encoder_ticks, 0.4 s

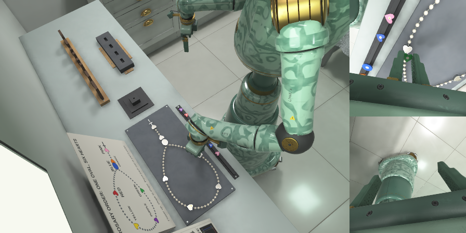R joints 6 -1 -8 84 34 -108 43, 364 -191 961, 0 0 -100, 0 -100 0, 110. L joints -20 34 -11 98 54 -84 14, 219 362 928, 0 -1 -100, 42 91 -1, 16. Torso joints 628. Base. Camera 146 757 1895, 18 -47 -86, -97 -21 -9
2112,2034,1959,3001,2438,815,2533,110,1826,2439,1922,3157,2657,1091,2204,16,628,0,0,2048

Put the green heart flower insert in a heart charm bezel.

2112,2034,1959,3001,2438,815,2533,110,1848,2419,1903,3088,2627,1146,2164,0,628,0,0,2048
